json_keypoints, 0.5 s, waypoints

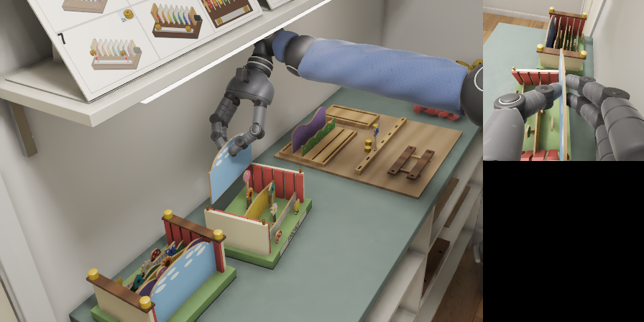R 949 -517 1033, 50 53 -68, 75 -66 4, 0, tips 0 -12 176, 15 9 178, -15 10 178. Base. Camera 1070 466 1595, -12 -84 -52, -98 19 -7
{"arm": {"points": [888.5, -580.4, 1114.6, 941.6, -510.1, 1032.5, 956.6, -523.4, 1033.3], "thumb": [0.0, -11.9, 175.6], "index": [15.2, 9.4, 177.7], "middle": [-15.2, 10.1, 177.6]}, "base": [0.0, 0.0, 0.000]}

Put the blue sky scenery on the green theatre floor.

{"arm": {"points": [886.8, -579.9, 1106.8, 940.2, -510.4, 1024.2, 955.0, -523.7, 1025.0], "thumb": [0.0, -2.1, 171.2], "index": [15.2, 1.7, 174.7], "middle": [-15.2, 2.7, 174.8]}}
